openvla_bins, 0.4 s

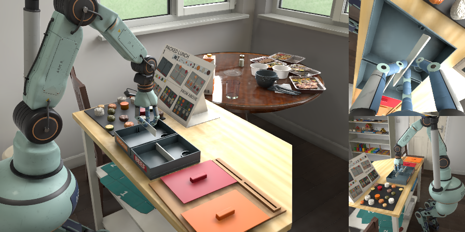R -110 31 1395, 2 89 45, 85 -25 46, 10, tips 0 -7 146, 13 9 147, -14 8 146. Base. Camera 752, 0 -89 -45

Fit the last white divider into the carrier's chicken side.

121 131 135 129 126 127 0 128 128 128 128 128 128 128 128 128 128 128 128
